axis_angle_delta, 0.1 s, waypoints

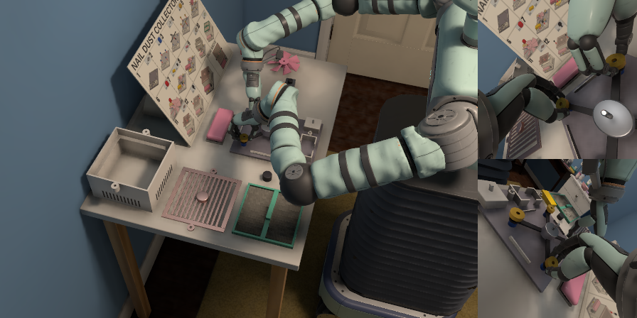R 535 -54 48, 0 -1 -100, -21 98 -1, 17, tips 12 24 104, 21 53 105, 5 54 105. L 535 56 46, -1 1 -100, -100 -9 1, 17, tips 12 -23 104, 20 -53 105, 5 -53 105. Base. Camera 287 992 1166, 17 -60 -78, -96 -28 1

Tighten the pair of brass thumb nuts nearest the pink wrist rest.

right position: 0.0 0.0 0.0; rotation: 0.00 0.00 -1.00 25.7; gripper: 0.2; thumb: 0.2 1.2 -0.3; index: -0.1 -0.6 -0.2; middle: 0.0 -0.5 -0.2
left position: 0.0 0.1 0.1; rotation: -0.01 -0.02 -1.00 26.1; gripper: 0.2; thumb: 0.2 -1.6 -0.5; index: -0.1 0.9 -0.3; middle: 0.0 0.7 -0.3
base: 0.0 0.0 0.0
